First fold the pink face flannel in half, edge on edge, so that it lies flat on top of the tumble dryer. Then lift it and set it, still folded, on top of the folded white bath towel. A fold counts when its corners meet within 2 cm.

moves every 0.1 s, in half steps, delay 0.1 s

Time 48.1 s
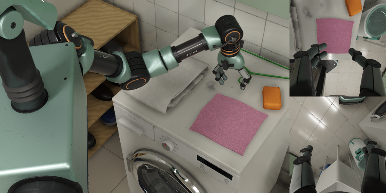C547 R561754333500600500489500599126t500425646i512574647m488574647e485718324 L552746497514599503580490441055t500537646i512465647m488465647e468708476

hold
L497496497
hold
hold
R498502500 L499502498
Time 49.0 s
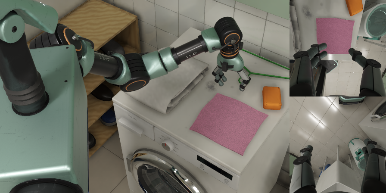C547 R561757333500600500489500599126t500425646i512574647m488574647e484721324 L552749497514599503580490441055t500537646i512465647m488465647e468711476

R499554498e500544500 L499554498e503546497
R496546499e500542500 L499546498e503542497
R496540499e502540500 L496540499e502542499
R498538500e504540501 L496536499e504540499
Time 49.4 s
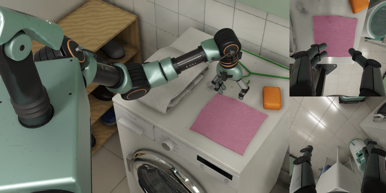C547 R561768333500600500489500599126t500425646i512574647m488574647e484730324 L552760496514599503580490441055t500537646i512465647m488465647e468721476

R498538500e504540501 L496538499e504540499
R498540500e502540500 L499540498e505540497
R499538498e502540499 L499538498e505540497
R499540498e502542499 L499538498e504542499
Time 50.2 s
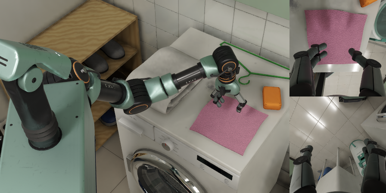C547 R561785333500600500489500599126t500425646i512574647m488574647e484748324 L552777497514599503580490441055t500537646i512465647m488465647e468738476

hold
hold
L497500497
hold
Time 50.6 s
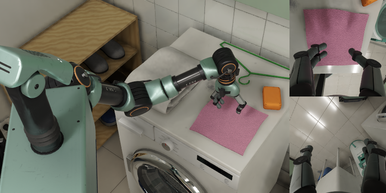C547 R561786333500600500489500599126t500425646i512574647m488574647e485750324 L552778497514599503580490441055t500537646i512465647m488465647e468741477

L499502498
L500516498499500506500
L503534497495500511500
L505550497495500513500
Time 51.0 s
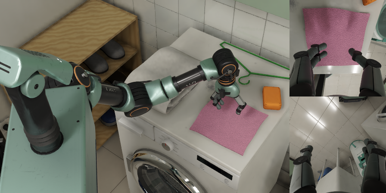C547 R561786333500600500489500599126t500425646i512574647m488574647e485750324 L552780497513599503580491441055t500537646i512465647m488465647e469741476

L503556497494502515500
L503550497495502513500
L502536499496500509500
L499520498499500506500
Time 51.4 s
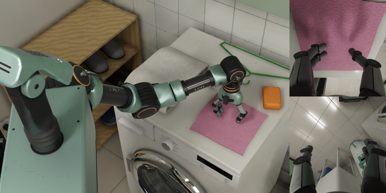C547 R561786333500600500489500599126t500425646i512574647m488574647e485750324 L553791496502600498580497441055t500537646i512465647m488465647e475738472

hold
hold
hold
hold
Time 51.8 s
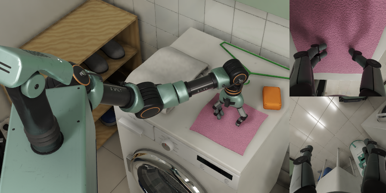C547 R561786333500600500489500599126t500425646i512574647m488574647e485750324 L553794496500600498580499441055t500537646i512465647m488465647e477737471

L498500500
L498504500
L498508500
L498508500
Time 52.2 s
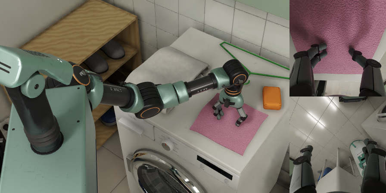C547 R561786333500600500489500599126t500425646i512574647m488574647e485750324 L553794496500600498580499441055t500537646i512465647m488465647e477737471

L498498500
hold
hold
hold
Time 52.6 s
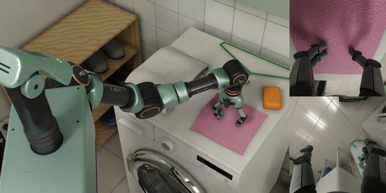C547 R561786333500600500489500599126t500425646i512574647m488574647e485750324 L553795496500600498580499441055t500537646i512465647m488465647e478737471

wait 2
Li500499500
L499500498
L499502498
hold
L497504497
hold
Lm500499500
hold
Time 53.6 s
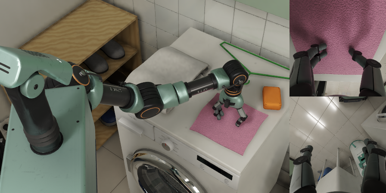C547 R561786333500600500489500599126t500425646i512574647m488574647e485750324 L553795496500600498580499441055t500537646i512464646m488464646e478737471

hold
Lt500495500i500504501m500505500
hold
Lt500495500i500505500
Lt500494500i500505500m500505500
L499506498t500494500i500505500m500505500
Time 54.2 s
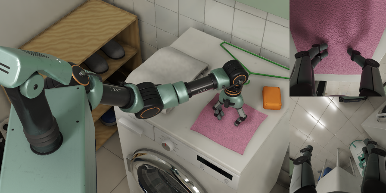C547 R561786333500600500489500599126t500425646i512574647m488574647e485750324 L553795496500600498580499441048t500532646i512467647m488468647e478737471

Lt500494500i500505500m500505500
L499504498t500494500i500505500m500505500
Lt500494500i500505500m500505500
Lt500494500i500505500m500505500
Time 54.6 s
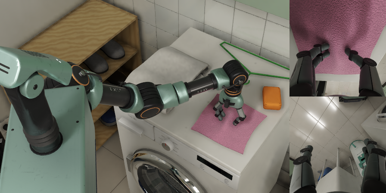C547 R561786333500600500489500599126t500425646i512574647m488574647e485750324 L553795496500600498580499441035t500525646i512472646m488473647e478737471

Lt500494499i500505500m500505500
Lt500494499i500505500m500505500
Lt500494500i500504500m500505500
Li500504500m500505500
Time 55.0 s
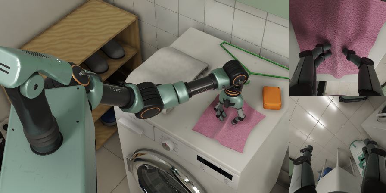C547 R561786333500600500489500599126t500425646i512574647m488574647e485750324 L553795496500600498580499441025t500519645i512477646m488477647e478737471

Lt500496500i500504500m500505500
L498506500t500495500i500504501m500505500
Lt500495500i500504501m500505500
Lt500495500i500504501m500505500
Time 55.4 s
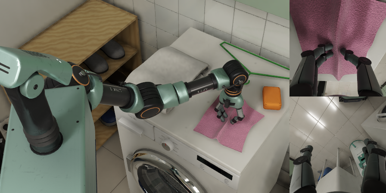C547 R561786333500600500489500599126t500425646i512574647m488574647e485750324 L553795496500600498580499441015t500514646i512481646m488482647e478737471

Lt500495500i500505500m500505500
L499504498t500495500i500505500m500505500
Lt500495500i500505500m500505500
Lt500494500i500505500m500505500
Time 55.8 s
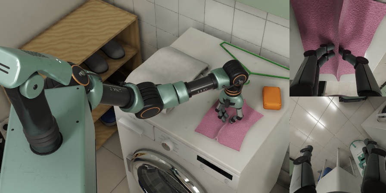C547 R561786333500600500489500599126t500425646i512574647m488574647e485750324 L553795496500600498580499441006t500509646i512485647m488487647e478737471

Lt500499500i500505500m500506500
L496506499i500506499m500507499
L496506499i500507499m500503499
hold
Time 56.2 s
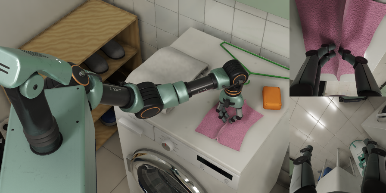C547 R560786333500600500489500599126t500425646i512574647m488574647e485750324 L553794496500600498580499441004t500510647i512489647m488489647e478737471

Lt500498499i500504500
L499504498t500493497i500504498m500505498
Lt500489495i500507497m500509497
Lt500486494i500510496m500511496
Li500509496
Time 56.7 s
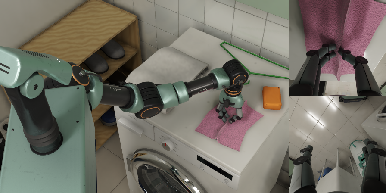C547 R561786333500600500489500599126t500425646i512574647m488574647e485750324 L553795496500600498580499441002t500508646i512489647m488490647e478737471

hold
hold
L497504497
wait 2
L499506498
hold
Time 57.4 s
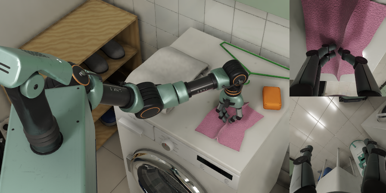C547 R561786333500600500489500599126t500425646i512574647m488574647e485750324 L553795496500600498580499441001t500508646i512489646m488490647e478737471

hold
hold
L499484498500500498500
L499462496
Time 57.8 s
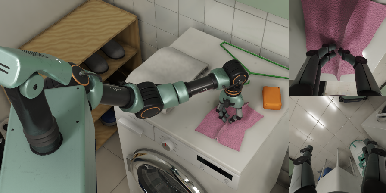C547 R561786333500600500489500599126t500425646i512574647m488574647e485750324 L553794496500600498580499441001t500507646i512489646m488490647e478737471

L503446495
L504440493501500496500
L509440490
L513442487
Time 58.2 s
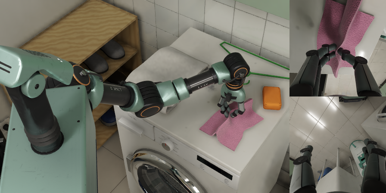C547 R561786333500600500489500599126t500425646i512574647m488574647e485750324 L554784495502600499580497441001t500507646i512489646m488490647e477737472

L518444486498500500500
L513448487497500497500
L499462498
L479480511497500495500
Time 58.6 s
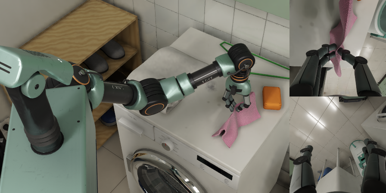C547 R561787333500600500489500599126t500425646i512574647m488574647e485750324 L557773493504600497580495441001t500507646i512489646m488490647e480733473

L466500523494500492500
L460516527492500490500
L458526529490500489500
L458530527491500487500
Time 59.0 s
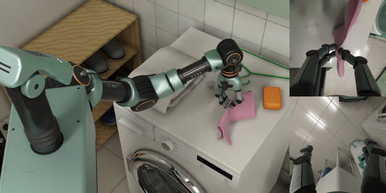C547 R561786333500600500489500599126t500425646i512574647m488574647e485750324 L551775497509599493580489441001t500507646i512489646m488490647e473736478

L458532527489500485500
L458534527487500485500
L461534526488500483500
L463536526488500483500
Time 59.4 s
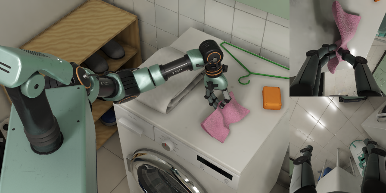C547 R561786333500600500489500599126t500425646i512574647m488574647e485750324 L543782503519597485578476442001t500508646i512490646m488490647e458738488

L466532523489500485500
L469528519489498487500
L473524516493500488500
L476522515494500490500
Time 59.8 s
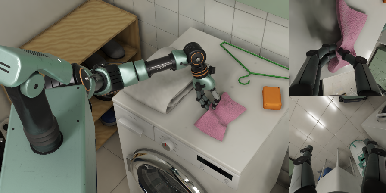C547 R561786333500600500489500599126t500425646i512574647m488574647e485750324 L537789508529593478575463445000t500508646i512490646m488490647e445736495

L476522513496500493500
L479518511495500495500
L486510507
hold
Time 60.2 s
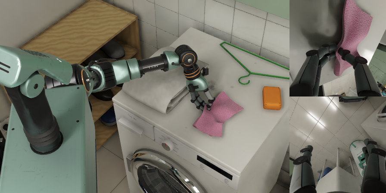C547 R561786333500600500489500599126t500425646i512574647m488574647e485750324 L533793511534591474573458446000t500508646i512490646m488490647e439734498

hold
L499498498
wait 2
Lt500491495i500507498m500507497
Lt500501497i500499499m500499498
Lt500513499i500490500m500489499
Lt500516500i500487500m500486500
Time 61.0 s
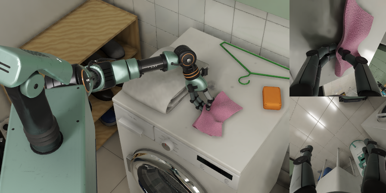C547 R561786333500600500489500599126t500425646i512574647m488574647e485750324 L533794511534591474573458446003t500509645i512489646m488490646e438734498

Lt500515501i500488501m500487501
Lt500507501i500494501m500494501
Lt500502500
Li500498500m500498500
